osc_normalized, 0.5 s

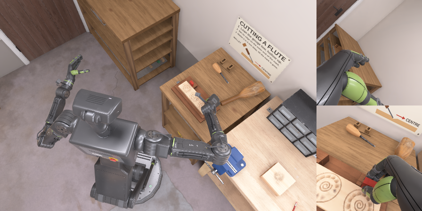R 473 -462 919, 23 22 -95, 82 -57 7, 7, tips 16 37 123, 20 59 126, 3 58 125, -12 51 121, -28 54 109. L 457 344 1097, 71 -71 5, -70 -71 -10, 96, tips 15 12 123, 21 -106 124, 4 -106 125, -13 -107 122, -28 -104 102. Base. Camera -230 -340 2278, 40 12 -91, 25 -97 -2

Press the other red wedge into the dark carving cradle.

[0.004, -0.007, 0.015, 0.000, 0.000, 0.000, 1.00, -0.016, -0.057, 0.067, 0.002, 0.033, 0.030, 0.003, 0.018, 0.017, 0.000, 0.000, 0.000, 0.000, 0.000, 0.000, 0.004, -0.005, 0.000, 0.000, 0.000, 0.000, -1.00, 0.000, 0.000, 0.000, 0.000, 0.000, 0.000, 0.000, 0.000, 0.000, 0.000, 0.000, 0.000, 0.000, 0.000, 0.000, 0.000, 0.000, 0.000]
